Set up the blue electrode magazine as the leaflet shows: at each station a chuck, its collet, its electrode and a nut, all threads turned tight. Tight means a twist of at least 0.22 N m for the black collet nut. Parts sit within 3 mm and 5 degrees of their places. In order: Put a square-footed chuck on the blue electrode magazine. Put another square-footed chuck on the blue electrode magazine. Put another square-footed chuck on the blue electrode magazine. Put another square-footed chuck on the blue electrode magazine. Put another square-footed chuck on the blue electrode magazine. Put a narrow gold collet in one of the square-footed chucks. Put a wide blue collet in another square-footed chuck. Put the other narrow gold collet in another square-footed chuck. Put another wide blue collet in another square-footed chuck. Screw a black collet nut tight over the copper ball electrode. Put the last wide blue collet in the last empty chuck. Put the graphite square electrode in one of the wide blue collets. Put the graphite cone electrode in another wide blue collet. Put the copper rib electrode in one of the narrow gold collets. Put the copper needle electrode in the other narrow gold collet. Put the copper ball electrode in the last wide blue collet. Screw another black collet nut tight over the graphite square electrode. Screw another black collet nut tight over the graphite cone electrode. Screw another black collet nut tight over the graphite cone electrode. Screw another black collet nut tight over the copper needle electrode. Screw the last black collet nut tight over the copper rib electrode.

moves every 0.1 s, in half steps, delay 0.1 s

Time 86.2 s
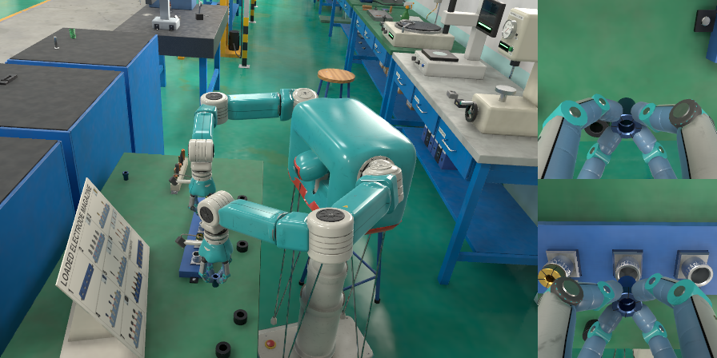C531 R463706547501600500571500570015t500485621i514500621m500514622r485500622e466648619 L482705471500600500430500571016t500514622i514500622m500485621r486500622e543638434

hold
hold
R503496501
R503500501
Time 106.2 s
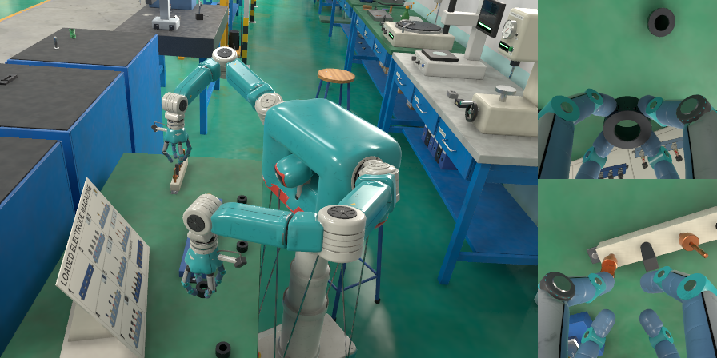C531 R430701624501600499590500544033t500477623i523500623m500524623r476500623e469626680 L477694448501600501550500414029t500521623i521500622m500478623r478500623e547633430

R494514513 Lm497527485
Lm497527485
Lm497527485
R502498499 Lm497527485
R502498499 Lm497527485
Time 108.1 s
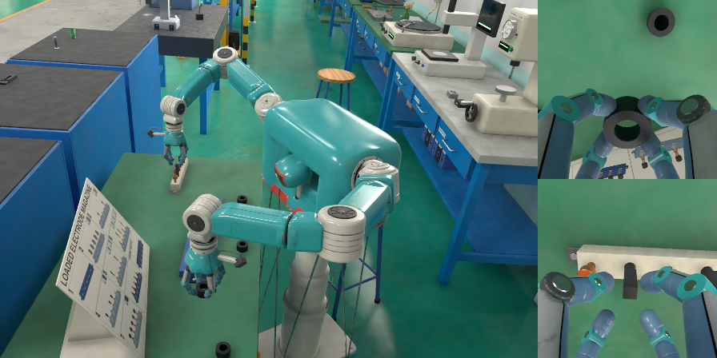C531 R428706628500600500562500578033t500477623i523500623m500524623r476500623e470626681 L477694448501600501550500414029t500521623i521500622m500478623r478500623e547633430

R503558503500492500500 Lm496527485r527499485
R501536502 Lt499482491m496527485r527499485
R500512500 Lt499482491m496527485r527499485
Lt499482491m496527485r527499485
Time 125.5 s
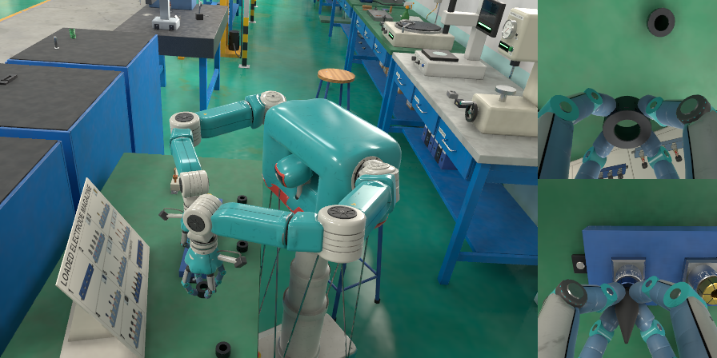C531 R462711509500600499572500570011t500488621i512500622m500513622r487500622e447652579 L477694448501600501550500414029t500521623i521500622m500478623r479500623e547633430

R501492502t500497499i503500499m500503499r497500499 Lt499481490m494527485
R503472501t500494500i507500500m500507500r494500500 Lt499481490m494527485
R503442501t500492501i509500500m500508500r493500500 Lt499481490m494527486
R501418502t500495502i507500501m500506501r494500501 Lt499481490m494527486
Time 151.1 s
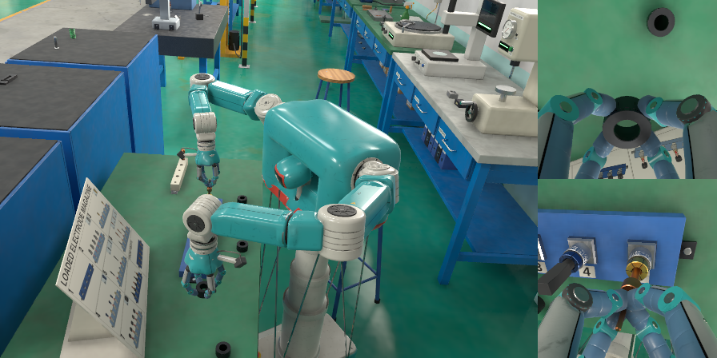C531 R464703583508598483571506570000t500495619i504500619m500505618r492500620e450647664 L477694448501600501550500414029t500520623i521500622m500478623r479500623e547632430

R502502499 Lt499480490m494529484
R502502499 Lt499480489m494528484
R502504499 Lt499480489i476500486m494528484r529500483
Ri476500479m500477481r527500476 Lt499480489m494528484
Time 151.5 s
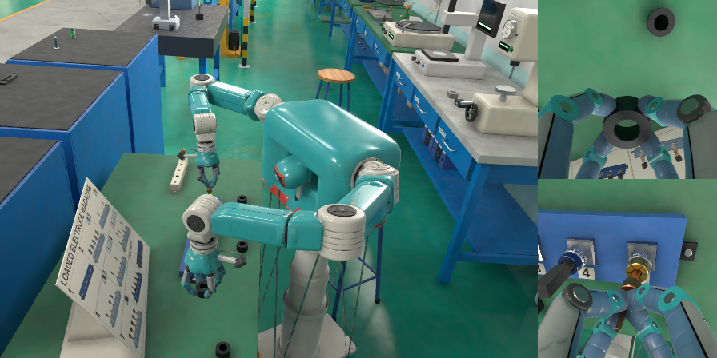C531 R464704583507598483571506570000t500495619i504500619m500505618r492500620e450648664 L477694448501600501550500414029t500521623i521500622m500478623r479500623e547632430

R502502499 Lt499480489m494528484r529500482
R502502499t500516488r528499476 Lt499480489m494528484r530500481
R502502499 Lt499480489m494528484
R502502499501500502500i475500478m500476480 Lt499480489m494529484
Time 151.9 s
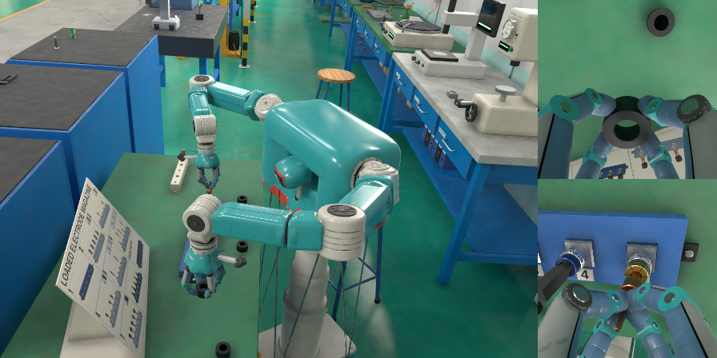C531 R464705583507598484571506570000t500495618i505500619m500506618r493500620e450648663 L477694448501600501550500414029t500521623i521500622m500478623r479500623e547632430

R502502499503500501500 Lt499480490m494529484
R502502499 Lt499480490i475500486m494529484
R503502501m500476481 Lt499480490m494529484
R503502501t500515489 Lt499480489m494528484r529500482
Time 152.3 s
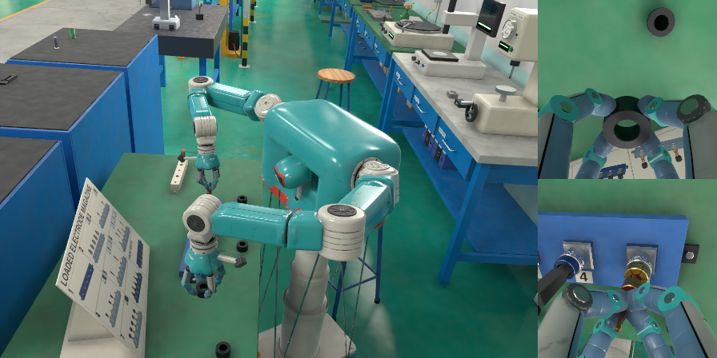C531 R464706583507599485571506570000t500495619i504500619m500506618r493500620e449649662 L477694448501600501550500414029t500521623i521500622m500478623r479500623e547632430

R502502499m500476481 Lt499480489i476500486m494528484r529500483
R502504499502500499500 Lt499480489m494528484
Ri476500480m500477482r527500477 Lt499480489m494528484r529500482
Rt500514489m500478482 Lt499480489m494528484r530500481
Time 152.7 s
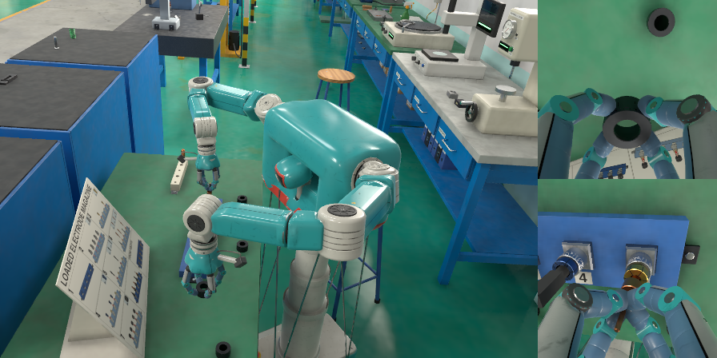C531 R464707583507599485571505570000t500495619i504500619m500505618r493500620e449650662 L477694448501600500550500414029t500521623i521500622m500478623r479500623e547632430

R503504501501500502500i476500480 Lt499480489m494528484
Ri477500480 Lt499480489m494528484
R502502499 Lt499480490m494529484
R502502499502500499500 Lt499480490m494529484
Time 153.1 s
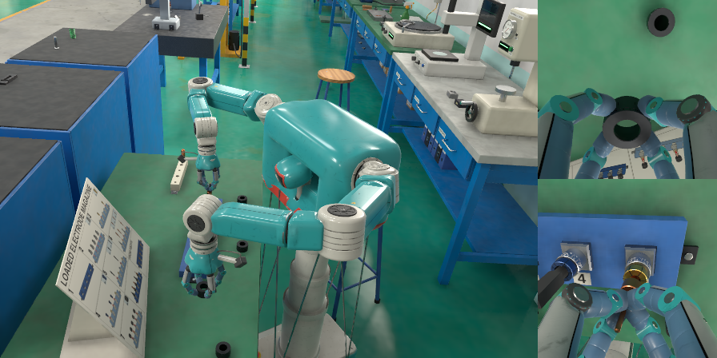C531 R464707583506599486571506570000t500495619i504500619m500505618r493500620e449650662 L477694448501600501550500414029t500520623i521500622m500478623r479500623e547632430

R501498502500500500500 Lt499480490i475500486m494529484
Lt499480489m494529483
Lt499480489m494529484
Lt499480489m494529484r530500482
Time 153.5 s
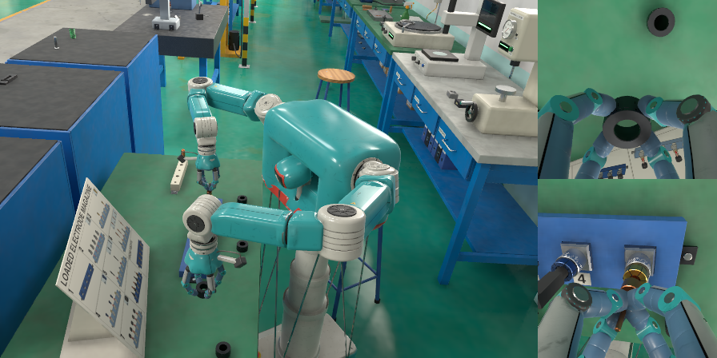C531 R464707583506599486571506570000t500494618i504500619m500505618r493500620e449650662 L477694448501600501550500414029t500521623i521500622m500478623r479500623e547632430

Lt499480489m494529484
Rt500510493i482500487m500483488r521500485 Lt499480489m494528484
Rt500503498i494500497m500495497r507500496 Lt499480490i476500486m494528484
R502498499500502500500t500499500i501500500m500501500r499500500 Lt499480490m494528484
Rt500498500i502500500m500502500r498500500 Lt499480490m494528484
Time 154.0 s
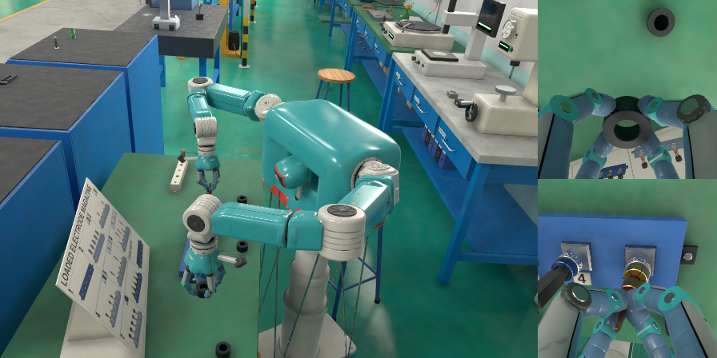C531 R464707583506599486571506570000t500494619i505500619m500506618r492500621e449650662 L477694448501600501550500414029t500521623i521500622m500478623r479500623e547632430

R501496502t500497500i504500500m500503500r497500500 Lt499480489m494528484r529500482
R501482502t500495501i506500501m500505501r495500500 Lt499480489m494528484r529500483
R503464501t500489502i513500502m500513503r489500501 Lt499480489m494528484
R503444501503500501500t500489503i513500503m500512504r490500502 Lt499480490m494528485
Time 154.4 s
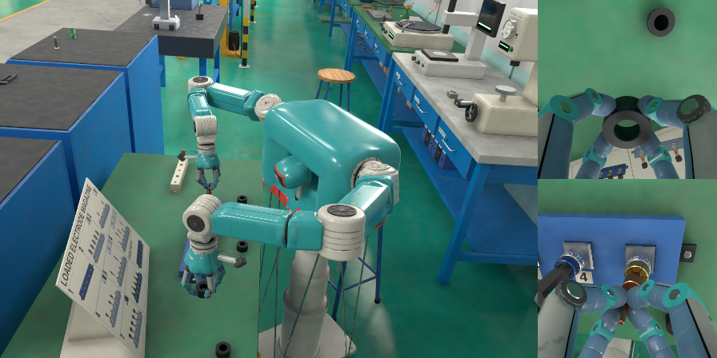C531 R464704583506599486572506569007t500489619i509500619m500510619r488500621e449649662 L477694448501600501550500414029t500521623i521500622m500478623r479500623e547632430

R495432508505500502500t500491503i511500503r492500502 Lt499480490m494528484r530500482
R470444533505500502500t500495502m500506502 Lt499480490m494528484
R447466563i504500501 Lt499480489m494528484r529500482
R437490588503500501500t500498501i502500501 Lt499480489m494528484r528500483
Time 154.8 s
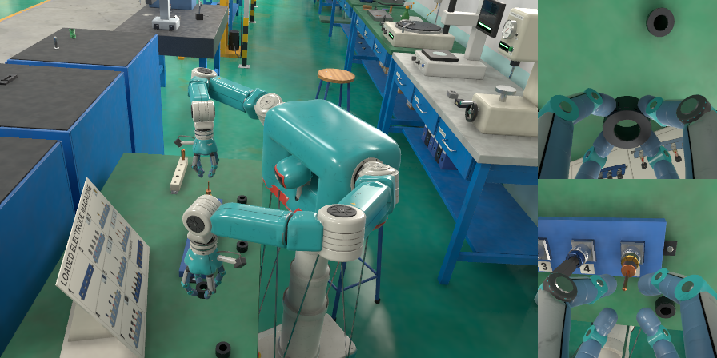C531 R459693588505599489572505569028t500479623i521500622m500521622r479500623e450641664 L477694448501600501550500414029t500521623i521500622m500478623r479500623e547632430

R436506601505500502500 Lt499480490i476500487m494528485
R442512607505500502500r499500500 Lt499480490m494528485r529500483
R448512612505500502500m500501501 Lt499480490m494528484r530500482
R453512614506500504500 Lt499480490m494528485r529500483
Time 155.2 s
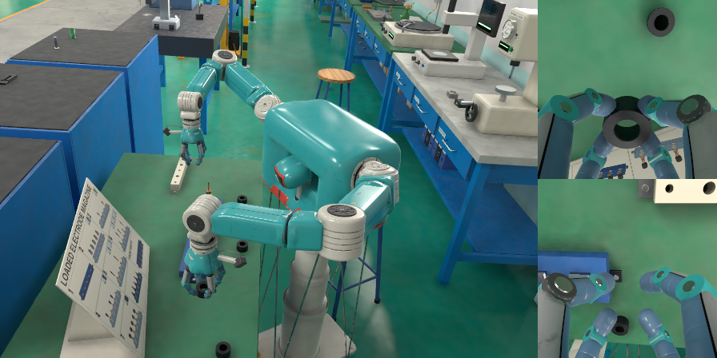C531 R446694610504600492572503569031t500477623i523500623m500522622r478500623e468628679 L477694448501600501550500414029t500521623i521500622m500478623r479500623e547632430

R459512616 Lt499480490m494528485r528500484
R461512617503500503500 Lt499481490i477500487m494527485
R461512617505500502500e545468506 Lt499481490m494527485
R461514617505498502500e530484506 Lt499481490m494527485
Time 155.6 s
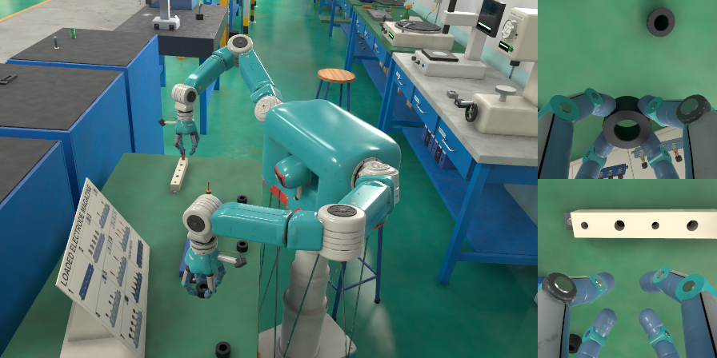C531 R437697636502600495572502569032t500477623i523500623m500523623r478500623e483615683 L477694448501600501550500414029t500521623i521500622m500478623r479500623e547632430

R461518611506498504500 Lt499481490m494527485r528500483
R466528592506500504500 Lt499481490m494527485r529500483
R476534567505500502500 Lt499481490m494527485
R488526535 Lt499481490m494527485
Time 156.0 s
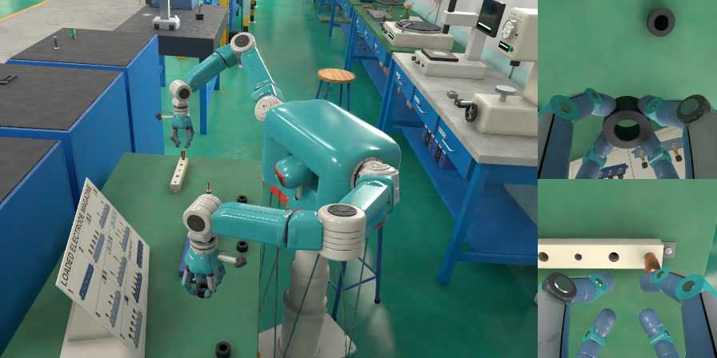C531 R430702658500600499572501570032t500477623i523500623m500523623r478500623e487613684 L477694448501600501550500414029t500521623i521500622m500478623r479500623e547632430

R497514510 Lt499481490m494527485r528500483
Lt499481490m494527485
Lt499481490m494527485
Lt499481490m494527485r529500483
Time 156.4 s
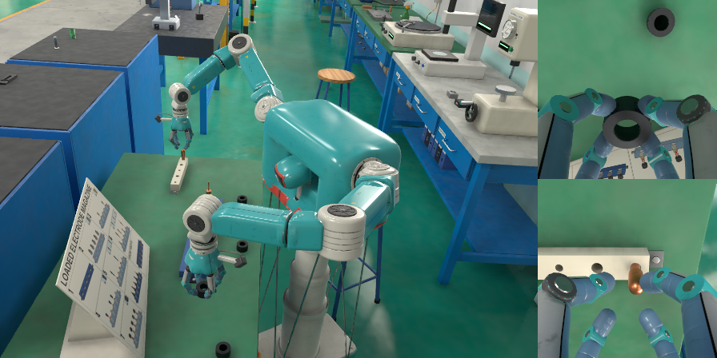C531 R429706660500600500572500570032t500477623i522500623m500523623r478500623e485614684 L477694448501600501550500414029t500521623i521500622m500478623r479500623e547632430

Lt499481490m494527485
R501498502 Lt499481490m494527485
R502504510 Lt499481490m494527485r528500483
R502516516 Lt499481490m494527485
R502540512 Lt499481490m494527485
R504558505 Lt499481490m494527485r529500483
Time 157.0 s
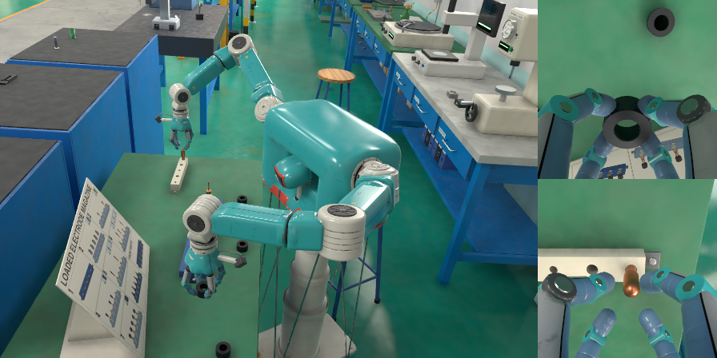C531 R429707662500600500572500570032t500477623i522500623m500523623r478500623e485615684 L477694448501600501550500414029t500521623i521500622m500478623r479500623e547632430

R503544501 Lt499481490m494527485
R500520500 Lt499481490m494527485
Lt499481490m494527485r528500483
R503498501 Lt499481490m494527485
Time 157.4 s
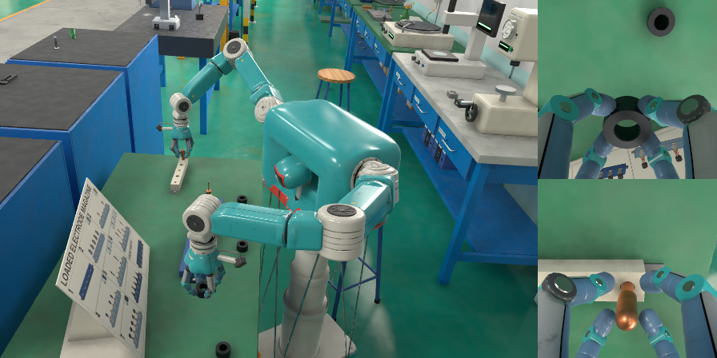C531 R429717662500600500571500570032t500477623i522500623m500523623r478500623e481619684 L477694448501600501550500414029t500521623i521500622m500478623r479500623e547632430

Lt499481490m494527485
Lt499481490m494527485r529500483
Rt500506500i495500500m500494500r505500500 Lt499481490m494527485
Rt500513500i488500500m500487500r512500500 Lt499481490m494527485
Ri488500500m500487500 Lt499481490m494527485r528500483
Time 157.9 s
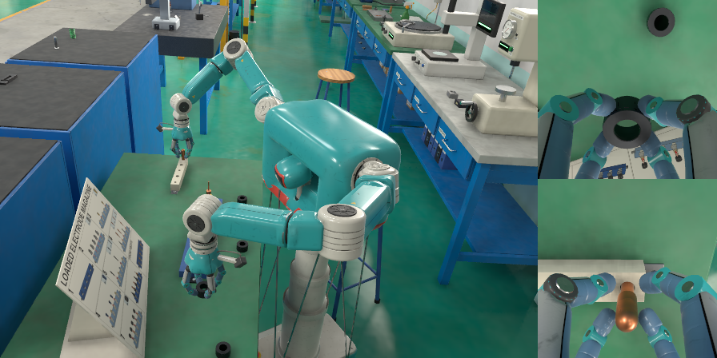C531 R429717662500600500571500570027t500480623i521500623m500521624r479500623e481619684 L477694448501600501550500414029t500521623i521500622m500478623r479500623e547632430

R500498500500498500500t500505498i493500497m500493497r506500498 Lt499481490m494527485
Rt500515491i478500487m500478486r521500487 Lt499481490m494527485
Rt500520487i473500481m500472480r527500481 Lt499481490m494527485r529500483
R501494502r527500482 Lt499481490m494527485
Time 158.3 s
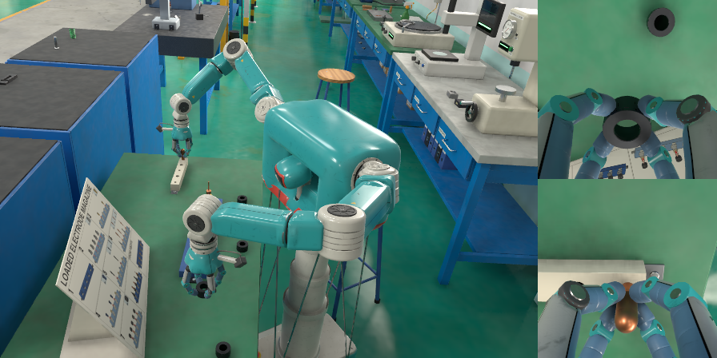C531 R429717662500600500571500571010t500489622i511500622m500512622r487500622e481619684 L477694448501600501550500414029t500521623i521500622m500478623r479500623e547632430

R503484501t500519487i475500482m500472480r527500481 Lt499481490m494527485
R503470501t500519487i474500482r527500481 Lt499481490m494527485r528500483
R500454500i475500482 Lt499481490m494527485
R503442492 Lt499481490m494527485
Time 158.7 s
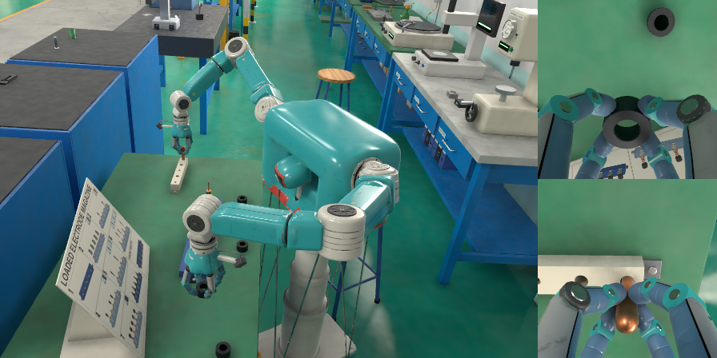C531 R429713663500600500571500571009t500489622i511500622m500512622r488500622e483617684 L477694448501600501550500414029t500521623i521500622m500478623r479500623e547632430

R514442463t500522485i472500478m500469476r530500477 Lt499481490m494527485r529500483
R522450428t500524482i469500474m500466472r533500473 Lt499481490m494527485
R527464402t500526479i466500470m500464468r535500469 Lt499481490m494527485
R527478391t500526480i466500471 Lt499481490m494527485r528500483
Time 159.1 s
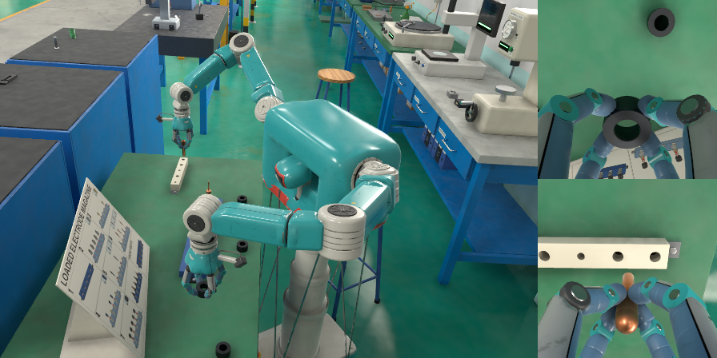C531 R432702652500600500571500570009t500490622i510500621m500512622r488500622e486613684 L477694448501600500550500414029t500521623i521500622m500478623r479500623e547632430

R527486385 Lt499481490m494527485
R526488383t500526480r535500469 Lt499481490m494527485
R526488383 Lt499481490m494527485r529500483
R526488383 Lt499481490m494527485
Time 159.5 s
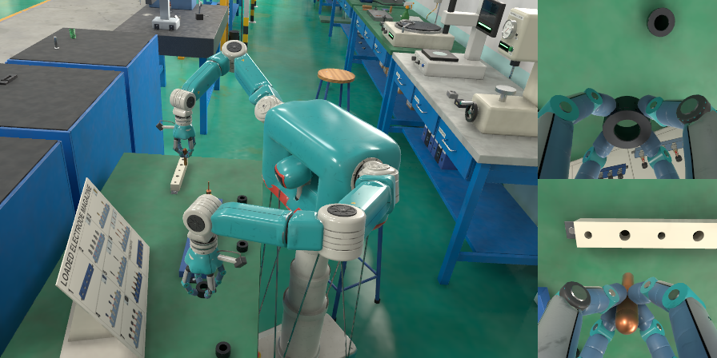C531 R437699626500600500571500570009t500490622i510500621m500512622r488500622e478620683 L477694448501600500550500414029t500521623i521500622m500478623r479500623e547632430

R526488383e409580453 Lt499481490m494527485
R527488385500500500500e408576437 Lt499481490m494527485r528500483
R529488384e410566414 Lt499481490m494527485
R531490385 Lt499481490m494527485
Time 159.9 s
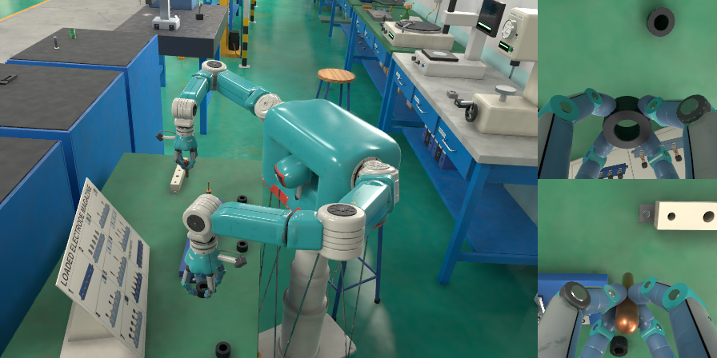C531 R442697601500600500571500570009t500490622i510500621m500512622r488500622e459637674 L477694448501600500550500414029t500521623i521500622m500478623r479500623e547632430

R534488387 Lt499481490m494527485r529500483
R536486386 Lt499481490m494527485
R539488389 Lt499481490m494527485
R545490389 Lt499481490m494527485r528500483
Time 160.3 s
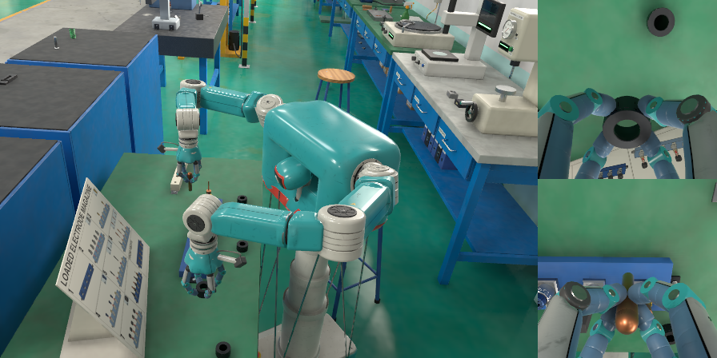C531 R449696575500600500571500570009t500490622i510500621m500512622r488500622e442648650 L477694448501600500550500414029t500521623i521500622m500478623r479500623e547632430

R551494391 Lt499481490m494527485
R551500397 Lt499481490m494527485
R545514416 Lt499481490m494527485r529500483
R537524441 Lt499481490m494527485
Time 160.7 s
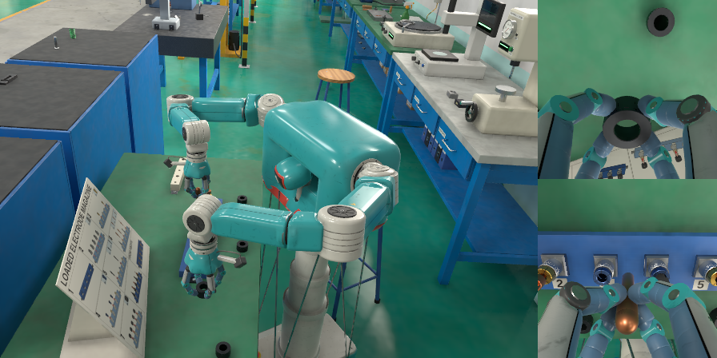C531 R459696552500600500571500570009t500490622i510500621m500512622r488500622e436652622 L477694448501600501550500414029t500521623i521500622m500478623r479500623e547632430

R521520471 Lt499481490m494527485
R508510493 Lt499481490m494527485r528500483
R503504501499502498500 Lt499481490m494527485
Lt499481490m494527485
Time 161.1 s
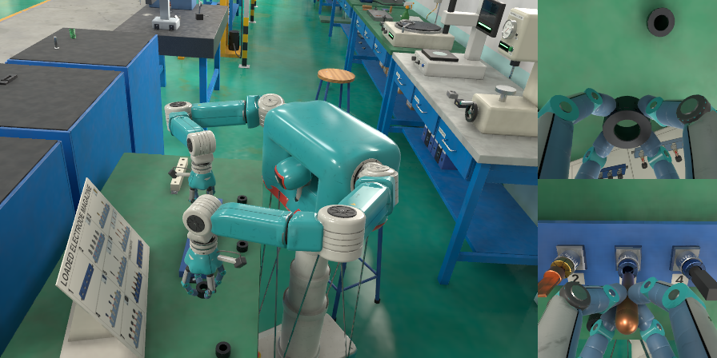C531 R462700546500600500571501570009t500490622i510500621m500512622r488500622e436655613 L477694448501600501550500414029t500521623i521500622m500478623r479500623e547632430

R501496502500500500500 Lt499481490m494527485r529500483
Lt499481490m494527485
Lt499481490m494527485
Lt499481490m494527485r528500483
Lt499481490m494527485
Lt499481490m494527485
Lt499481490m494527485r529500483
Lt499481490m494527485
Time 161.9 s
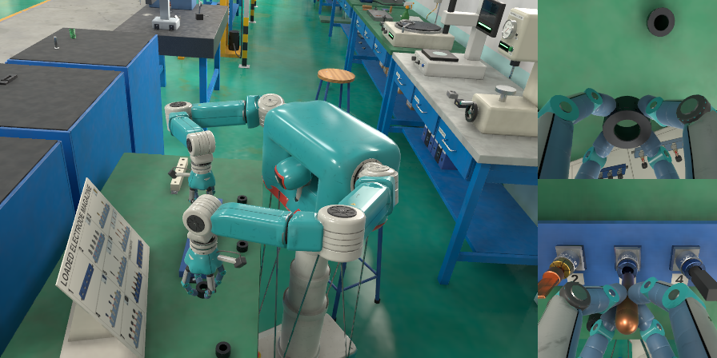C531 R462700546500600500572500570009t500490622i510500621m500512622r488500622e436656613 L477694448501600501550500414029t500521623i521500622m500478623r479500623e547632430

Lt499481490m494527485
Ri467500472m499464468 Lt499481490m494527485r528500483
R503500501 Lt499481490m494527485
R503504503499500503500 Lt499481490m494527485
R505506502 Lt499481490m494527485r529500483
R504508500499500503500 Lt499481490m494527485
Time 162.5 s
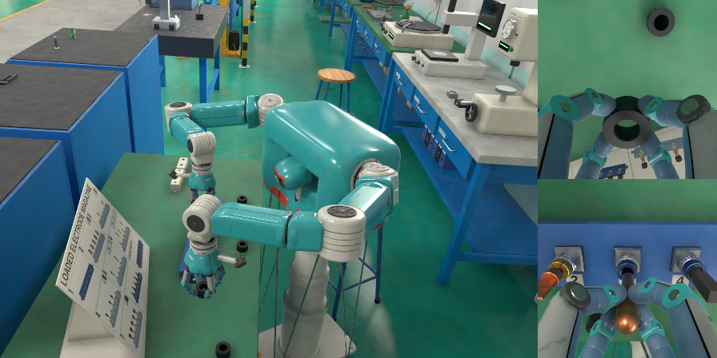C531 R462701547499600499572501570009t500490622i510500621m500512622r488500622e436656613 L477694448501600501550500414029t500521623i521500622m500478623r479500623e547632430

R504508499499500503500 Lt499481490m494527485
R503508501499500503500 Lt499481490m494527485r528500483
R503506501 Lt499481490m494527485
R501506502 Lt499481490m494527485
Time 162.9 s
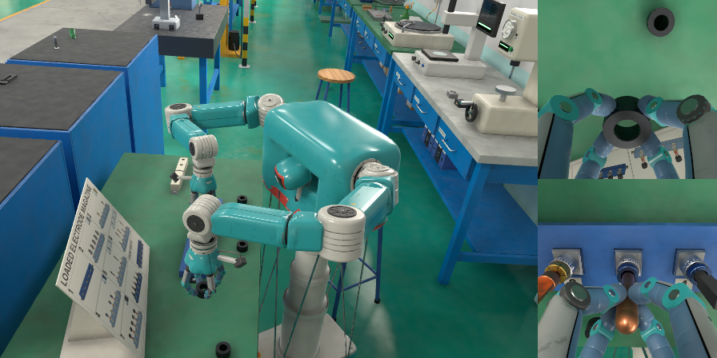C531 R463704546498600499572503570009t500490622i510500621m500512622r488500622e437657613 L477694448501600501550500414029t500521623i521500622m500478623r479500623e547632430

R500508500 Lt499481490m494527485r529500483
R503508501t499526479m499464468 Lt499481490m494527485
R503508501m499464468 Lt499481490m494527485
R503508501m499464468 Lt499481490m494527485r528500483
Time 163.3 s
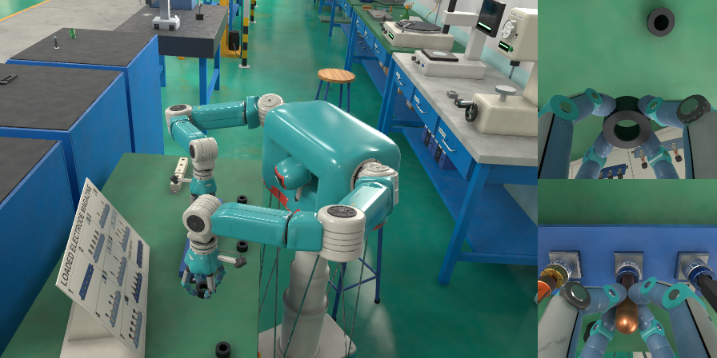C531 R463706546498600499572503570009t500490622i510500621m500512622r488500622e437659613 L477694448501600501550500414029t500521623i521500622m500478623r479500623e547632430

R503508501m499464468r536500468 Lt499481490m494527485
R501506502m499463468 Lt499481490m494527485
R501506502m499463468 Lt499481490m494527485r529500483
R501508502m499463468 Lt499481490m494527485
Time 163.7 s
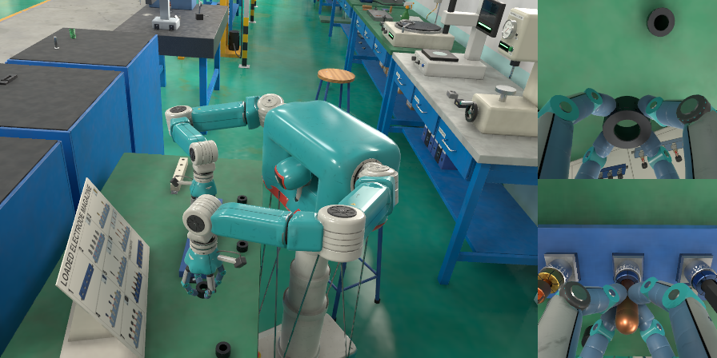C531 R463708546498600499571503570009t500490622i510500621m500512622r488500622e437660614 L477694448501600501550500414029t500521623i521500622m500478623r479500623e547632430

R502508499m499463467 Lt499481490m494527485
R502506499m499463467 Lt499481490m494527485r528500483
R503506501m499464467 Lt499481490m494527485
R503508501m499464468 Lt499481490m494527485
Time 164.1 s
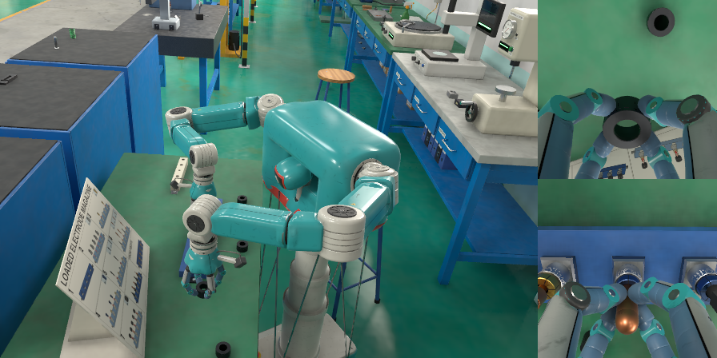C531 R463710546498600499572503570008t500490622i510500621m500512622r488500622e437661614 L477694448501600501550500414029t500521623i521500622m500478623r479500623e547632430

R503506501m498464468 Lt499481490m494527485r529500483
Rt499526479m498464468 Lt499481490m494527485
Rt499526479m498464468 Lt499481490m494527485
Rt499526479m498463468 Lt499481490m494527485r528500483
R501496502t499526479m498463468 Lt499481490m494527485
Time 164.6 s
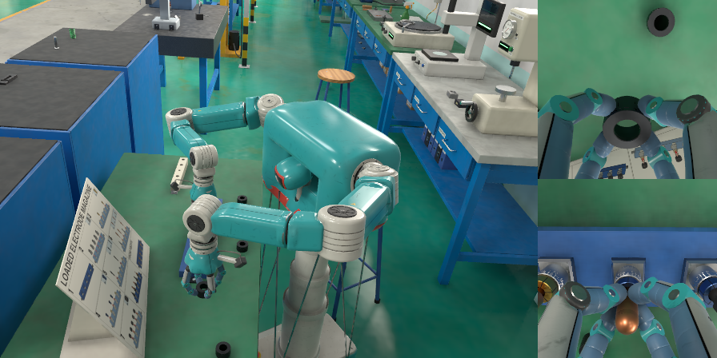C531 R463711546497600499571503570008t500490622i510500621m500512622r488500622e437662614 L477694448501600501550500414029t500521623i521500622m500478623r479500623e547632430

Rt499526479m498463467 Lt499481490m494527485
Rt499526479m498463467 Lt499481490m494527485
Rt499526479m498463467 Lt499481490m494527485
Rt499526479i467500473m498463467 Lt499481490m494527485
R502498499t500516490i479500487m499477485r523500485 Lt499481490m494527485r529500483
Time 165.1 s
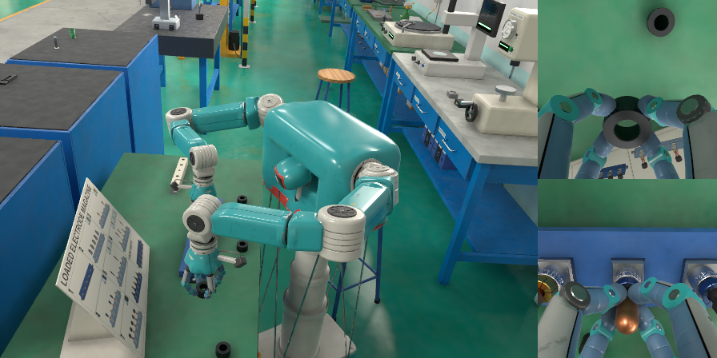C531 R463711546498600499571503570008t500490622i510500621m500512622r488500622e437662614 L477694448501600501550500414029t500521623i521500622m500478623r479500623e547632430

R503500501t500502499i498500499m500497499r503500499 Lt499481490m494527485
R503500501500498500500t500499500i501500500m500501500r499500500 Lt499481490m494527485
Rt500498500i502500500m500502500r498500500 Lt499481490m494527485r528500483
R503492501t500497499i503500499m500503499r497500499 Lt499481490m494527485
